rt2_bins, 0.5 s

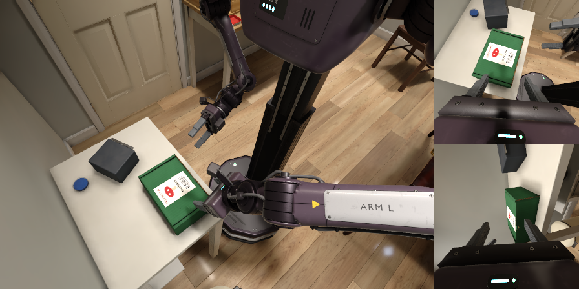R 269 -150 129, 97 7 -22, -22 3 -97, 78. L 394 33 180, 5 -61 -79, -100 -7 -1, 80. Base. Camera 581 218 801, -43 -37 -83, -68 73 3

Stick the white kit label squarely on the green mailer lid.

0 118 112 139 129 133 129 69 128 133 131 128 128 128 69 128 128 128
